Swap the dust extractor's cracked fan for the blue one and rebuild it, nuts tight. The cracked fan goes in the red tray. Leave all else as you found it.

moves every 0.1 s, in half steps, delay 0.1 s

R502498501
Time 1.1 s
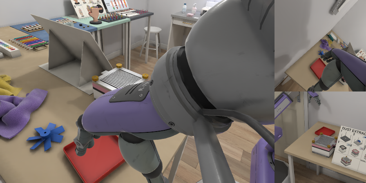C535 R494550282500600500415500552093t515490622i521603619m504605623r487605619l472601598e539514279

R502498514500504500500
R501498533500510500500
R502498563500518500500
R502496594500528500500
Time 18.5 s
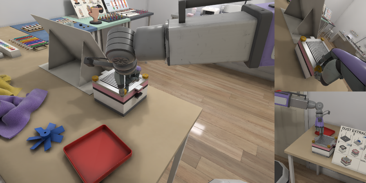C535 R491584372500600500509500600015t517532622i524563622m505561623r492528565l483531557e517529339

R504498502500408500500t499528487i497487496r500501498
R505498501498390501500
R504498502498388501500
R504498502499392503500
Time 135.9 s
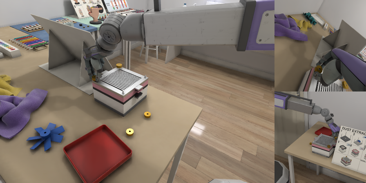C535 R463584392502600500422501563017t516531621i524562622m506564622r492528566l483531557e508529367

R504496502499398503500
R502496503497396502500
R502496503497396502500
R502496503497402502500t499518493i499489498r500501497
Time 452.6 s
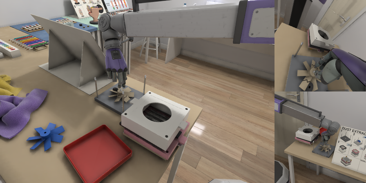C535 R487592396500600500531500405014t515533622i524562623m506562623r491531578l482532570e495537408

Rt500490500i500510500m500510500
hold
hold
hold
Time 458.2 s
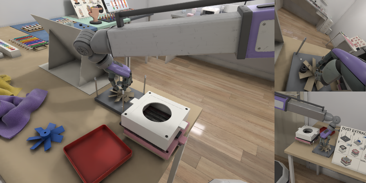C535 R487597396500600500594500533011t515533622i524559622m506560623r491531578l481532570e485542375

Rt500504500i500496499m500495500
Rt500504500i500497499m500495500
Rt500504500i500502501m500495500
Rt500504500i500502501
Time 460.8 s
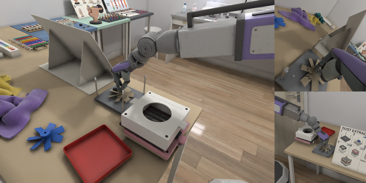C535 R487597396502600500411501545000t518543621i524553621m506545621r492530571l483531562e533540373

R501498506499404503500
R500498504499398503500
R500498504497392502500
R498498504497392502500
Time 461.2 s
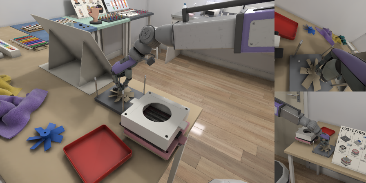C535 R487597396501600501403501476000t517544621i523554621m506545621r492530572l483531564e534540390

R498498504498392501500
R499500503498392501500
R499500503497392499500
R498500501499394498500
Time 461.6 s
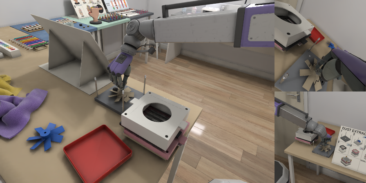C535 R488597396499600501449500414000t517544621i523554621m506545621r492530572l483531564e521541406

R498500501499392498500
R497500499499392498500
R497496499499420498500
R499492498499462498500
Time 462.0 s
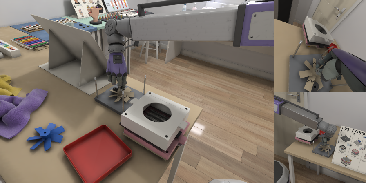C535 R487597397499600501522501403000t517544621i523554621m506545621r492530572l483531564e500541410

R501486497499490498500
R502480499t499505498m500501500
R500478500t500506497i499496499m500501499r500500498
R503480501t500507497i499495499m500500499r500500497l501500500
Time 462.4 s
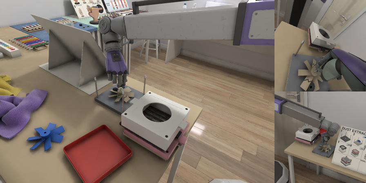C535 R487594396500600500531500405000t517545621i523554621m506546621r492530572l483531564e496539408

R503486501t500508496m500499499l501500499
Rt500509496i499494498m500498499r500500496
Rt499505498i499496499m500501500r500499496l501500497
Rt499500500i500499499m500503501r500499496
Rt498500500m500503502l501500500
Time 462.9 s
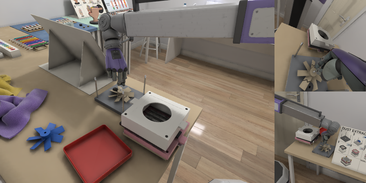C535 R487592396500600500531500405000t517545620i524554621m506547620r492529568l483531560e496537408

Rt498497500i500501500m500505502r500501500l500500502
Rt498488501i501509502m501515503r500500503l500501504
Rt498479501i500514502m500520502r500500506l500501505
Rt499479501i500517501m500520501r499502508l499502509
Ri499512500m500514499
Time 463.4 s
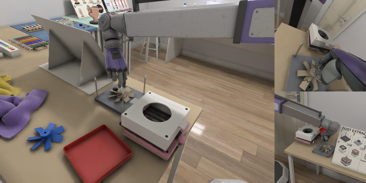C535 R487592396500600500531500405018t515531622i524565623m506563623r492529572l483531564e496537408

Rt500494500i499506499r499502504
hold
Rm500501500
hold
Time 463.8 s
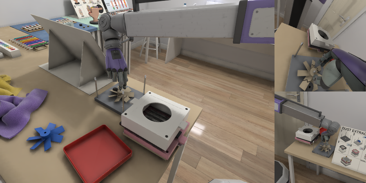C535 R487592396500600500531500405037t515521622i523573623m506574622r491531578l482532570e496537408

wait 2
R502506499
R502512499
R503518501
R503518501
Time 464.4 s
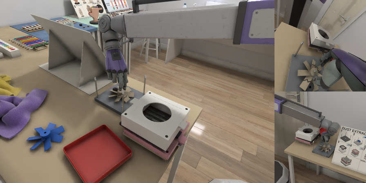C535 R487594396500600500531500405037t515521622i523573623m506574623r491531578l482532570e496540408

R503514501
R502508499
hold
hold
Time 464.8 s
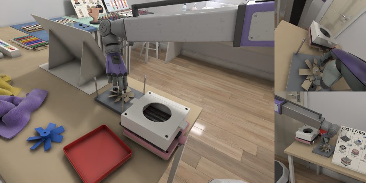C535 R487597396500600500531500405037t515521622i523573623m506574623r491531578l482532570e496542408

R503498501
hold
Rt500502500m500499500
R502496499500504500500t500503500i500497500m500497500
R502494499500514500500t500505499i500499500m500498500r500500499
R503496501500548500500t500501500i500501500m500500501
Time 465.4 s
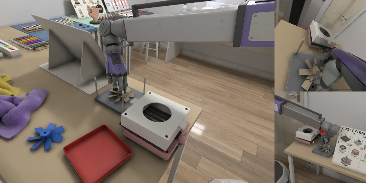C535 R487597396500600500529500404034t515523622i523572623m506572623r491531578l482532570e496542408

R503498501501584502500t500501500i500499500m500499500
R504498500501602502500t500505499m500497499
R504496500498606501500t500500501i500501501m500499500
R503496501499606503500i500499500
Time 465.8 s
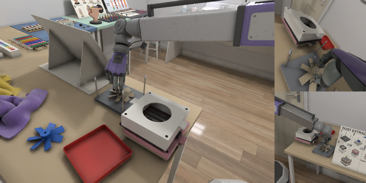C535 R487597396501600501470501405029t515527621i523571623m506570622r491532578l482532570e509541410

R503498501501606502500t500505499i500498500m500497500r500499499l501500500
R502498499501608502500t500499500i500498500m501500500r500499500l501500501
R502496499501606502500r501500500
R503496498501606502500m500502500r500501500l500500501
